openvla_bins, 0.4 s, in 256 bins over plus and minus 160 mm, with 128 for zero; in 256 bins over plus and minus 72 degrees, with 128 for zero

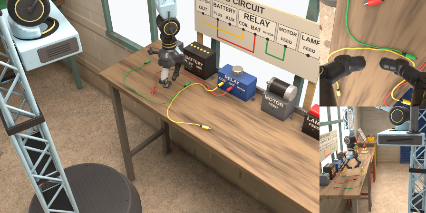R 52 -105 1677, 7 79 61, 47 -57 67, 23, tips 0 -24 158, 30 122 159, 0 22 160, -30 125 157. Base. Camera 1114, -7 -75 -66

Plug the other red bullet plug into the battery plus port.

66 125 142 136 181 170 39 128 128 128 128 128 128 128 128 128 128 128 128 128 128 128
